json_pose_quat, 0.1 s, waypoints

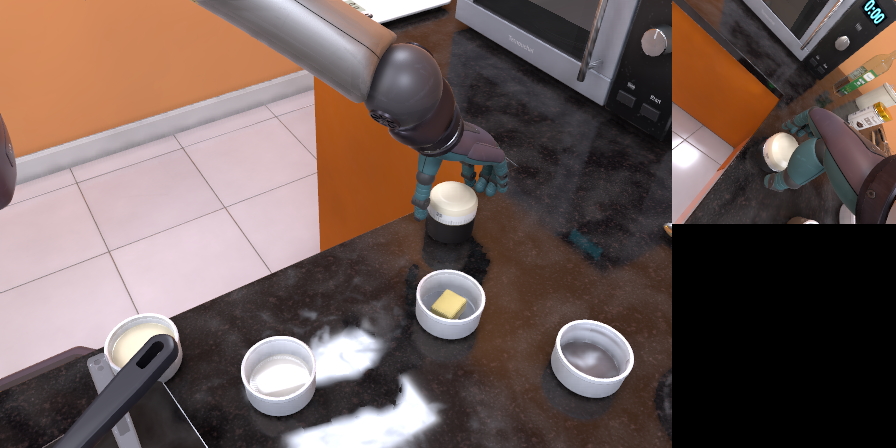R 610 -346 915, 0 0 -100, 99 13 0, 81, tips 15 -1 124, 20 95 127, 4 95 125, -12 96 122, -28 97 106. Camera 183 -787 1433, 37 62 -69, 86 -52 -1
{"arm": {"position": [0.610, -0.346, 0.915], "rotation": [0.001, -0.659, -0.752, 0.001], "gripper": 0.081, "thumb": [0.015, -0.001, 0.124], "index": [0.020, 0.095, 0.127], "middle": [0.004, 0.095, 0.125], "ring": [-0.012, 0.096, 0.122], "little": [-0.028, 0.097, 0.106]}}

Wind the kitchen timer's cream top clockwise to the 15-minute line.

{"arm": {"gripper": 0.069, "thumb": [0.015, 0.010, 0.124], "index": [0.021, 0.092, 0.125], "middle": [0.004, 0.083, 0.125], "ring": [-0.012, 0.084, 0.122], "little": [-0.028, 0.090, 0.109]}}
